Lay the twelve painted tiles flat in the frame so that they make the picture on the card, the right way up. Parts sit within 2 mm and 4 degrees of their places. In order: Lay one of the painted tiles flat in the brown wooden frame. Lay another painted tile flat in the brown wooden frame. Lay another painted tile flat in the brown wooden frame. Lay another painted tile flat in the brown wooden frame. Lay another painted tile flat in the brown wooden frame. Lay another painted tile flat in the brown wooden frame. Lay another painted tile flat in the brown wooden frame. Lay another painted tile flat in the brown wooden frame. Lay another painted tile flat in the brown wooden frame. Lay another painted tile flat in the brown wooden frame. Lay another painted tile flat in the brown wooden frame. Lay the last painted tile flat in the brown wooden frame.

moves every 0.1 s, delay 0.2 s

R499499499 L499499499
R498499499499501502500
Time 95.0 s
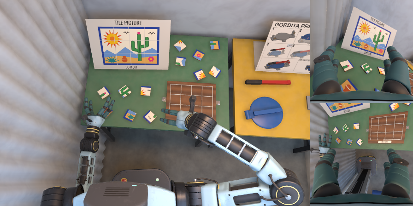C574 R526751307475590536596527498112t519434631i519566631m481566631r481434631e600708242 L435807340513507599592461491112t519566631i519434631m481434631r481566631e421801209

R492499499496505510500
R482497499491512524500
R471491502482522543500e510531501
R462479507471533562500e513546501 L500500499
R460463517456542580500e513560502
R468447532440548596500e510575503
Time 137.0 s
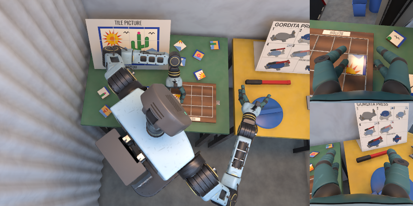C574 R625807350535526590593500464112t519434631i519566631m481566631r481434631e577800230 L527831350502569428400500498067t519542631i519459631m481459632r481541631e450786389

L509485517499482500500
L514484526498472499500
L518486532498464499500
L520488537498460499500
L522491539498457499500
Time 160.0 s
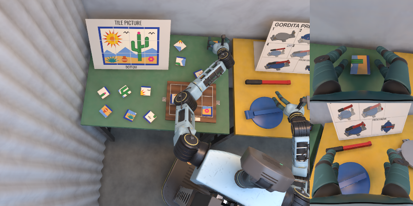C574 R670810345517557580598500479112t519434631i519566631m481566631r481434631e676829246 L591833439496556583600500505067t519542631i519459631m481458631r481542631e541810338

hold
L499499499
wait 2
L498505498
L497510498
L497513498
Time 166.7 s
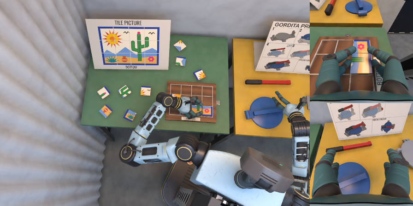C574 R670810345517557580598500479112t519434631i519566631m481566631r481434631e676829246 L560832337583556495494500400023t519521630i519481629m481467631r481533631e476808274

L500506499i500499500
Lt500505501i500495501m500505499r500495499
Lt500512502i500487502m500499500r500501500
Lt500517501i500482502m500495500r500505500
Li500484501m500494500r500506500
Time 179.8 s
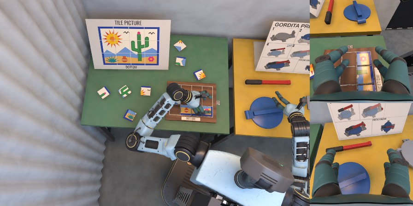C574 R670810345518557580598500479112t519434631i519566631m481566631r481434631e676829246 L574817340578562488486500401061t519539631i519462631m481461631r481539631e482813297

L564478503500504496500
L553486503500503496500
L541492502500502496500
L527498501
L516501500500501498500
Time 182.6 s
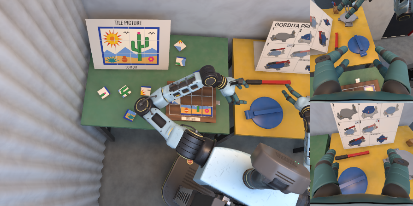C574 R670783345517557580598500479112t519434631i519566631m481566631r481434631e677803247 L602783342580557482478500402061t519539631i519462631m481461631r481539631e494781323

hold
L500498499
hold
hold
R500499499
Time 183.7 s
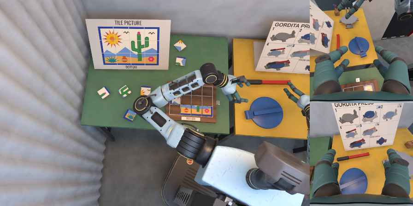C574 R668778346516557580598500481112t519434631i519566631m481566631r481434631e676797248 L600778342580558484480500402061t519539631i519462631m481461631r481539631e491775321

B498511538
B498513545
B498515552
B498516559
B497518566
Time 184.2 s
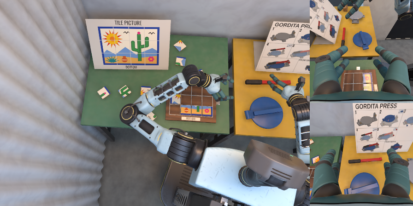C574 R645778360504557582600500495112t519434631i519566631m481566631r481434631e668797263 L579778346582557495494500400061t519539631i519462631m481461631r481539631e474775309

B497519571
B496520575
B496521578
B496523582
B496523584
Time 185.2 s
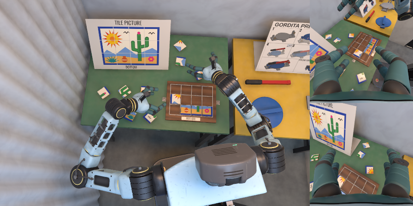C574 R545778378459557571587500550112t519434631i519566631m481566631r481434631e617797309 L497778330571557541549500413061t519539631i519462631m481461631r481539631e429775242

B496522579
B496521575
B497519571
B497518566
B497516560
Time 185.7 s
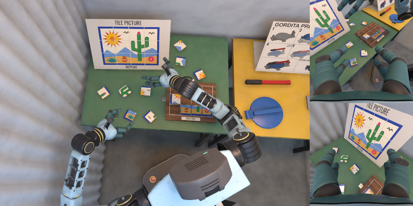C574 R496778364441557557569500572112t519434631i519566631m481566631r481434631e584797319 L463778305557557559572500430061t519539631i519462631m481461631r481539631e423775203

B498515553
B498513546
B498511539
B499508531
B500506523
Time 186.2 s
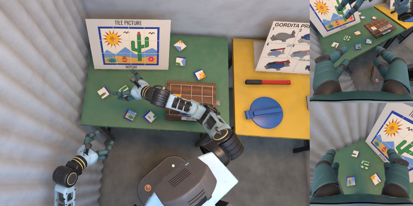C574 R466778348431557545554500584112t519434631i519566631m481566631r481434631e561797320 L445778284545557569584500445061t519539631i519462631m481461631r481539631e425775176

B500504514
hold
hold
hold
hold
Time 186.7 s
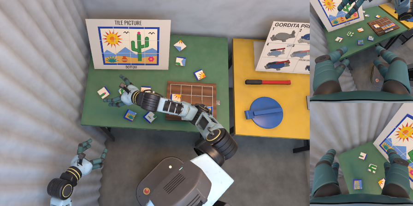C574 R459778344429557541550500586112t519434631i519566631m481566631r481434631e556797320 L441778279542557571586500449061t519539631i519462631m481461631r481539631e426775170

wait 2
R502498498t500512500i500488500m500488500r500512500
R503499497
R506514492500499499500t500511500i500489500m500489500r500511500
R509534487499498499500t500510499i500490499m500490499r500510499
R512557483499497498500t500511500i500489500m500489500r500511500
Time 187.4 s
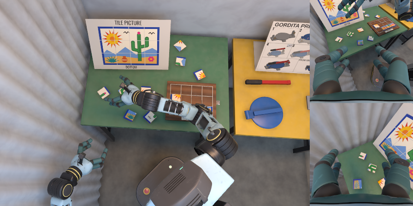C574 R460778344429557541550500586096t519445631i519556632m481556632r481444632e556797319 L441778279542557570586500449061t519539631i519462631m481461631r481539631e426775170

R514574480499497498500t500511500i500489500m500489500r500511500e548517472
R515585479499497498500t500502500i500496500m500496500r500504500e550514470
R514589479499497498500t500505500i500492500m500492500r500508500e548510470
R513586480498497498500t500501500i500499500m500499500r500501500e540507471
R512580482t500505500i500494500m500494500r500506500e531504474
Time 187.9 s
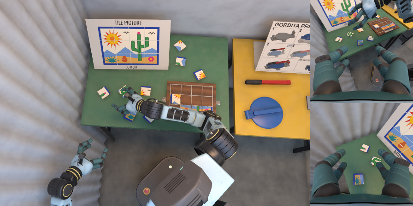C574 R464802337429559539548499588072t519456631i519545631m481545631r481455631e573804309 L441778279542557570586500449061t519539631i519462631m481461631r481539631e426775170

R510567486499498499500t500500499i500500499m500500499r500500499
R507552490t500500499
R505534494t500499500i500501500m500501500r500499500
R503520496
hold
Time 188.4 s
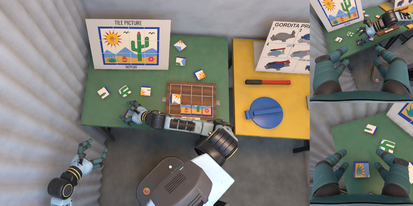C574 R467830332429561536545500589067t519458630i519542631m481542631r481458631e582805301 L441778279542557570586500449061t519539631i519462631m481461631r481539631e426775170

R501504499
hold
hold
hold
R501499500
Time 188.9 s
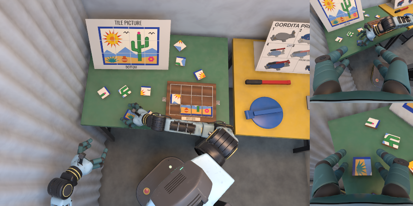C574 R468834331429561536545500589067t519458631i519542631m481542631r481458631e582805300 L441778279542557570586500449061t519539631i519462631m481461631r481539631e426775170

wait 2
R501505501500499499500
R500511502
R500513502
R500512501t500506500i500494500m500494500r500506500
R500507500t500512500i500488500m500488500r500512500
R500504500t500512500m500488500
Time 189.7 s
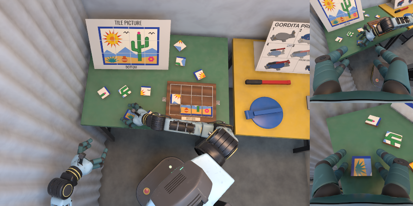C574 R468837332430562535544499590066t519459631i519541631m481541631r481459631e582805300 L441778279542557570586500449061t519539631i519462631m481461631r481539631e426775170

Rt500512500i500488500m500488500r500512500
Rt500505500i500489500m500489500r500512500
R501503502500500499500t500505500i500495500m500500499r500508500
Rt500504500i500495500m500501500r500500499
Rt500503499i500496499m500494499r500506499
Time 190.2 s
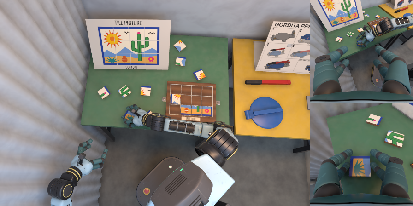C574 R467837331429562534544500590036t519473631i519525631m481530632r481463632e582805300 L441778279542557570586500449061t519539631i519462631m481461631r481539631e426775170

Rt500504499i500494498m500491499r500509499
Rm500491499
Rt500504499i500495498m500490498r500511499
Ri500497499
hold
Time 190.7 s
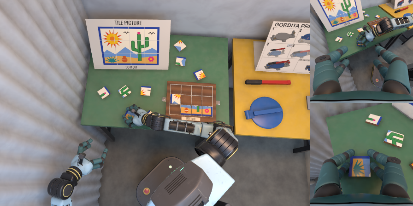C574 R467837332430562535544500590025t519479630i519520630m481529631r481462631e581805300 L441778279542557570586500449061t519539631i519462631m481461631r481539631e426775170

Ri500499500
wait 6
R502499501
R505495502
R516485505500498500500
R531474509500497500500
R552467516500494500500e554463530
R567466521500492499500e569441539
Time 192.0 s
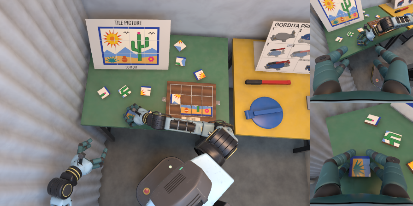C574 R471834333429562534543500590021t519481630i519518629m481528631r481463631e585803302 L441778279542557570586500449061t519539631i519462631m481461631r481539631e426775170

R574468525499488499500e575417545
R575471526499486498500e570393545
R566477520499485499500e554388537
R553485510500484499500e536404523
R542492500500485500500e523432506
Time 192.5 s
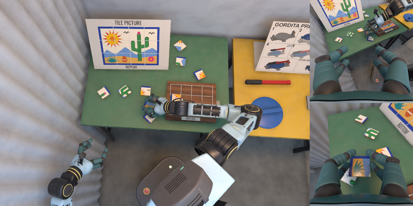C574 R499823343426564524531500595021t519481630i519518629m481528631r481463631e613772317 L442778279542557570586500449061t519539631i519462631m481461631r481539631e426775170

R538496498500486501500e521464486
R543502497501487501500e525493463
R553511494501489502500e528516439
R555519490501490502500e523531428
R546524488500493503500e513535435
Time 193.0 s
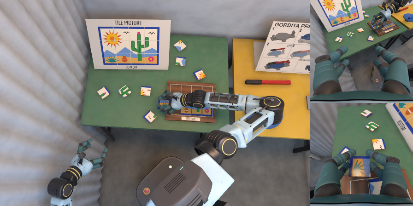C574 R516823343424564509512500599021t519481630i519518629m481528631r481463631e623758311 L441778279542557570586500449061t519539631i519462631m481461631r481539631e426775170

R530523490500495503500e503532452
R515519493e498525470
R507512497e496517484
Re498509492
hold
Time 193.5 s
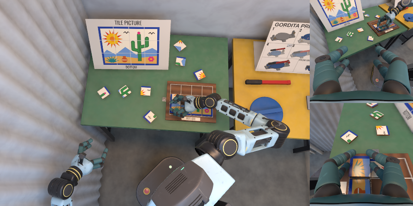C574 R528831340421561504506500600021t519481630i519518629m481528631r481463631e626769292 L441778279542557570586500449061t519539631i519462631m481461631r481539631e426775170

hold
hold
hold
R500500499
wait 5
R500499498
hold
hold
R500499499
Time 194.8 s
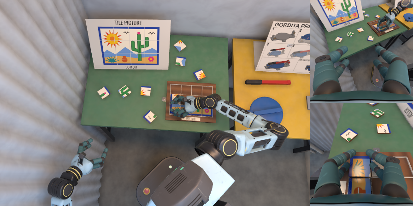C574 R528831340421562504506500600021t519481630i519518629m481528631r481463631e626770291 L442778279542557570586500449061t519539631i519462631m481461631r481539631e426776170

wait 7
R500501500e499503498
R500502500500499500500e497507496
R501502500e496510494
R501502500t500499500e496510493
Rt500495501i500505501m500495499r500507499e496510492
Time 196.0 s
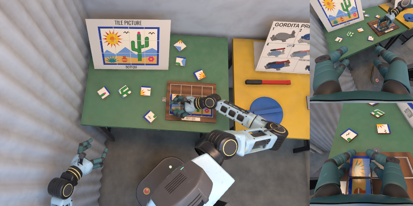C574 R528831340421561504506500600021t519481630i519518629m481528631r481463631e626771291 L442778279542557570586500449061t519539631i519462631m481461631r481539631e426775170

Rt500487501i500514502m500504500r500502500
Rt500482501i500520502m500510500r500499500e497507494
Ri500517501m500510500r500498500
Rm500508500
Rm500504500
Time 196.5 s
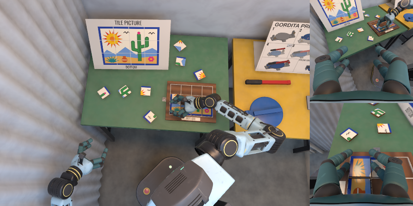C574 R528832340421562504505500600048t519467631i519531631m481534631r481463631e624775288 L442778279542557570586500449061t519539631i519462631m481461631r481539631e426775170

R500500499m500501500
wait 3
R503499497
R505499495e500504489
R505499493e498506485
R503499492e497508484
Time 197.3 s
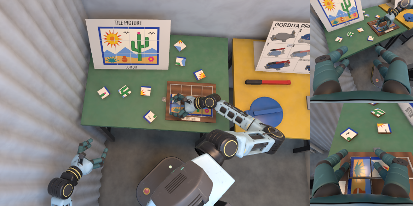C574 R528832340421562504505500600060t519462631i519538631m481539631r481461631e624775287 L442778279542557570586500449061t519539631i519462631m481461631r481539631e426775170

R501499492e496508486
R500500493e496508487
R499500493e496508487
R500500493e495508487
R500499493
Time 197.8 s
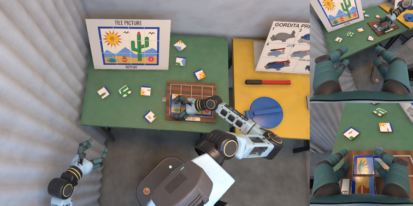C574 R529832337421562504505500600060t519462631i519538631m481539631r481461631e623778281 L442778279542557570586500449061t519539631i519462631m481461631r481539631e426775170

R500499493
R500500493
R500499493
R500497494e499501493
R500494497e498504492
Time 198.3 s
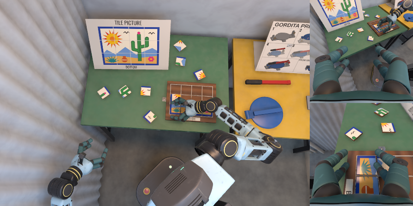C574 R529832335421562504505500600060t519462631i519538631m481539631r481461631e622780278 L442778279542557570586500449061t519539631i519462631m481461631r481539631e426775170

R501494507e493510497
R501495517e492512506
R501498517
R501501512
hold
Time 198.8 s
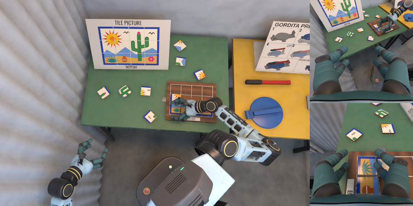C574 R529830337421562504505500600060t519462631i519538631m481539631r481461631e620782278 L442778279542557570586500449061t519539631i519462631m481461631r481539631e426775170

hold
hold
hold
hold
hold
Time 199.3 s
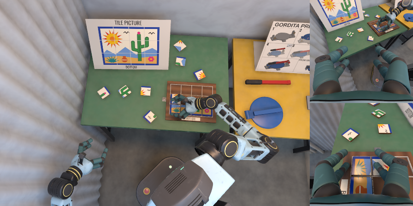C574 R529831339421562504505500600060t519462631i519538631m481539631r481461631e620783279 L441778279542557570586500449061t519539631i519462631m481461631r481539631e426775170

hold
R500496499
R498492498500498500500
R489484496501492500500
R478478494501484500500
R462478490500474500500
R451483487500466499500t500497500i500504500m500503500r500497500
R444493486500461499500
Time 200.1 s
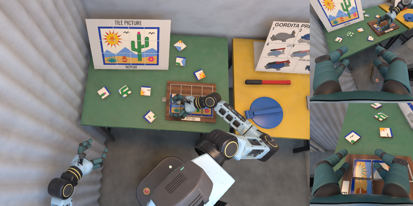C574 R526827338421562499498500600060t519462631i519538631m481539631r481461631e620783282 L442778279542557570586500449061t519539631i519462631m481461631r481539631e426775170

R443501486500459499500i500503500
R447510487501460499500
R452516488501463499500
R462521489501470500500
R472523491501478500500
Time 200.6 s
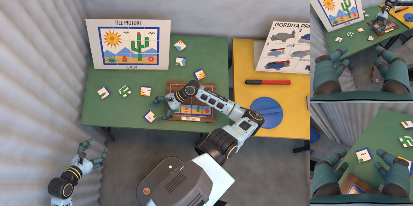C574 R503826331434562458447501585066t519459631i519541631m481541631r481459631e602787315 L441778279542558570586500449061t519539631i519462631m481461631r481539631e426775170

R483519494
R492513497501494500500
hold
hold
hold
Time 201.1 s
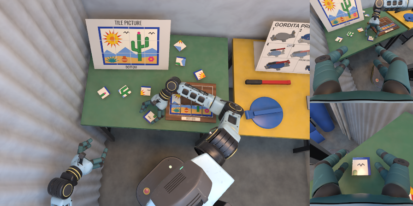C574 R495833328446563444428500569066t519459631i519541631m481542631r481459631e590792320 L441778279542557570586500449061t519539631i519462631m481461631r481539631e426775170

hold
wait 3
R501506498
R501511498
R501514498
R501512498t500507500i500494500m500494500r500506500
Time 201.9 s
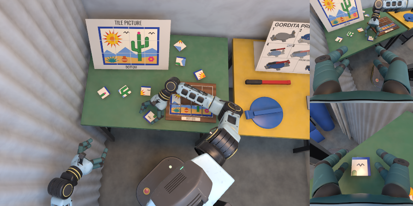C574 R494834328446563444428500569066t519459631i519541631m481542631r481459631e589792319 L441778279542557570586500449061t519539631i519462631m481461631r481539631e426775170

R500508498t500513500i500488500m500488500r500512500
Ri500488500m500488500r500512500
Rt500512500i500488500m500488500r500512500
Rt500505500i500489500m500488500r500512500
Rt500505500i500495500m500488500r500512500
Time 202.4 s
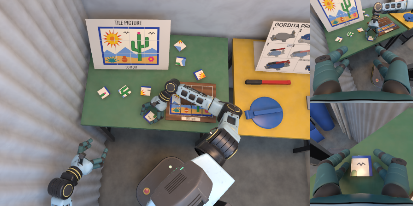C574 R495837328446563444428500569045t519470631i519532631m481535631r481463631e589793319 L442778279542557570586500449061t519539631i519462631m481461631r481539631e426775170

Rt500503500i500495500m500500499r500500499
Ri500497499m500495499r500505499
Rt500503499i500494498m500492498r500509498
Rm500492499r500509499
Rt500504499i500495499m500490499r500510499
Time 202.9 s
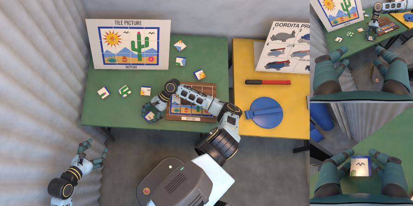C574 R494837328446563444428500569030t519477631i519524631m481532631r481465631e589793319 L441778279542557570586500449061t519539631i519462631m481461631r481539631e426775170

Rr500510499
Rt500502500
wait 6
R501500499500501500500
R504496500500503500500
R511490503500509500500m500491499
R521484508500517500500
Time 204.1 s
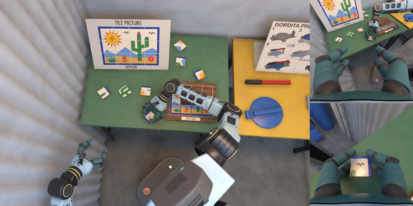C574 R494837328446563444428500570020t519481630i519517629m481532631r481465631e589793319 L441778279542557570586500449061t519539631i519462631m481461631r481539631e426775170

R532480512500526500500
R540481515500534500500e558475471
R544483517500538500500e558474461
R546486519500540500500
R546488519500541500500
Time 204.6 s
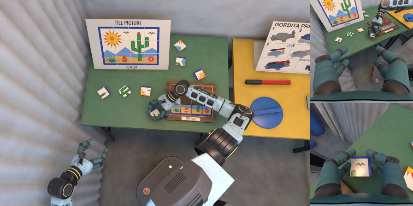C574 R504832332432563463452500588020t519481630i519517629m481532631r481466631e608785311 L442778279542557570586500449061t519539631i519462631m481461631r481539631e426775170

R547490520500541500500
R548491520500542500500
R549492521500542500500e514498427
R550493521501542500500e497512418
R550494521501542500500e483519417
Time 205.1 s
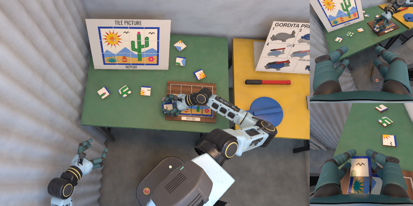C574 R521827341422563503504501600020t519481630i519517629m481532631r481466631e622779288 L442778279542557570586500449061t519539631i519462631m481461631r481539631e426775170

R550496520500542500500e476518424
R549497520500543500500
R549499520500543500500
R549499520500543499500
R549500520500543500500
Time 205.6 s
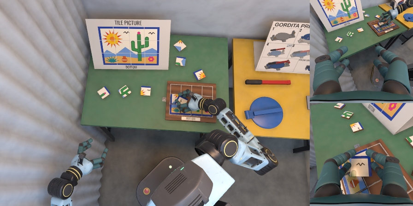C574 R540825351436563543556500583020t519481630i519517629m481532631r481466631e614786260 L442778279542557570586500449061t519539631i519462631m481461631r481539631e426775170

R549501520500543500500
R549503519500543500500
R548505519500542499500e440527484
R545507518500540499500e445525494
R541509517500537499500e457521502
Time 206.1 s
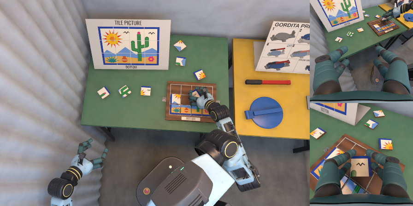C574 R559825360468563571592501540020t519481630i519517629m481532631r481466631e595795246 L442778279542557570586500449061t519539631i519462631m481461631r481539631e426775170

R534513513500531500500e470516506
R526514510500524500500e482511507
R517512506500516500500e492506506
R510509503e499502504
Re502500502
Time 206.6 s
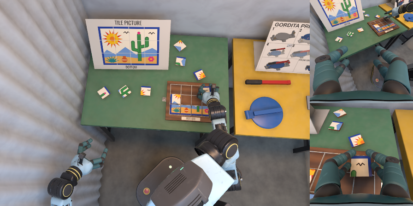C574 R573829365499563578600500501020t519481630i519517629m481532631r481466631e585800247 L441778279542557570586500449061t519539631i519462631m481461631r481539631e426775170

R502503500
hold
hold
hold
hold
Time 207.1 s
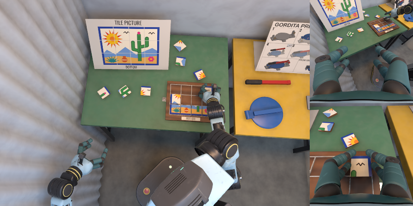C574 R575831366505563577600500494020t519481630i519517629m481532631r481466631e585800248 L441778279542557570586500449061t519539631i519462631m481461631r481539631e426775170

hold
R501501502
R501502503
R501504503
R501505502
R501506500
R501506499
Rt500495501i500505501m500495499r500506500
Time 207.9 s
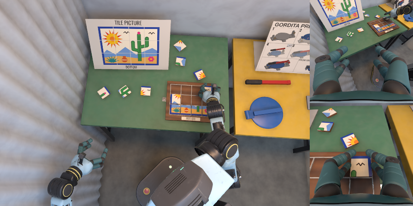C574 R575832367505563577600500494020t519481630i519517629m481532631r481466631e584801249 L441778279542557570586500449061t519539631i519462631m481461631r481539631e426775170

R501503499t500487501i500514502m500502500r500499500
Rt500482501i500520502m500507500r500496500
Rt500485500i500518501m500507500r500495500
R501500500t500491500m500506500
Rm500503500r500498500
